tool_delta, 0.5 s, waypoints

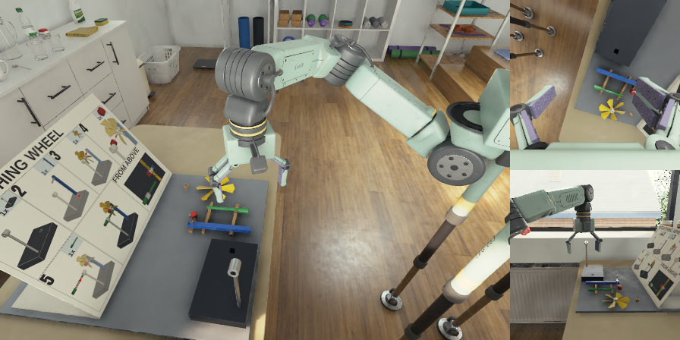R -14 412 404, 1 100 1, -97 1 -23, 120. Base. Camera 1405, -1 67 75, 100 1 0

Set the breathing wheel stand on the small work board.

R572581580499500540500 B500500500
